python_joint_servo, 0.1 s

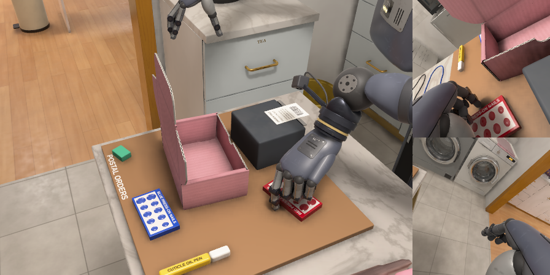R joints 81 27 -69 100 -130 93 -116, 591 -71 148, 0 0 -100, 100 0 0, 96, tips 15 -12 123, 21 106 124, 4 106 125, -13 107 122, -28 104 102. L joints 104 84 -119 132 42 -76 92, 431 385 26, 0 0 -100, -82 -57 0, 47, tips 15 -4 125, 15 -89 125, 6 -44 74, -10 -40 66, -21 -39 59. Torso joints 628. Base. Camera 607 882 574, -3 -78 -63, -100 5 -2
right.servo_j([1.413, 0.470, -1.199, 1.743, -2.268, 1.630, -2.027])
right.gripper.move(0.096)
right.move_thumb(0.015, -0.012, 0.123)
right.move_index(0.021, 0.106, 0.124)
right.move_middle(0.004, 0.106, 0.125)
right.move_ring(-0.013, 0.107, 0.122)
right.move_little(-0.028, 0.104, 0.102)
left.servo_j([1.811, 1.469, -2.082, 2.305, 0.741, -1.326, 1.612])
left.gripper.move(0.047)
left.move_thumb(0.015, -0.004, 0.125)
left.move_index(0.015, -0.089, 0.125)
left.move_middle(0.006, -0.044, 0.074)
left.move_ring(-0.010, -0.040, 0.066)
left.move_little(-0.021, -0.039, 0.059)
torso.move(0.628)
base.move(0.000, 0.000, 0.000)

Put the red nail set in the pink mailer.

right.servo_j([1.413, 0.469, -1.200, 1.742, -2.268, 1.630, -2.027])
left.servo_j([1.811, 1.468, -2.082, 2.303, 0.743, -1.325, 1.610])
left.gripper.move(0.037)
left.move_thumb(0.015, -0.010, 0.125)
left.move_index(0.014, -0.081, 0.125)
left.move_middle(0.006, -0.043, 0.074)
